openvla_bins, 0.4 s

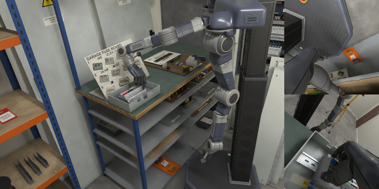R -12 -54 1472, 5 89 44, 71 28 -65, 26, tips 15 18 124, 15 72 125, 7 45 62, -10 43 56, -22 42 51. L 344 372 1503, -54 2 84, -58 -73 -36, 96, tips 15 12 123, 21 -106 124, 4 -106 125, -13 -107 122, -28 -104 102. Base. Camera 1616, -10 -86 -50

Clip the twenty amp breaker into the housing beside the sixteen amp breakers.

128 127 127 128 128 128 74 127 114 130 126 141 131 128 128 128 128 128 128 128 128 128 128 128 128 128 128 128 255 128 128 128 128 128 128 128 128 128 128 128 128 128 128 128 128 128 128
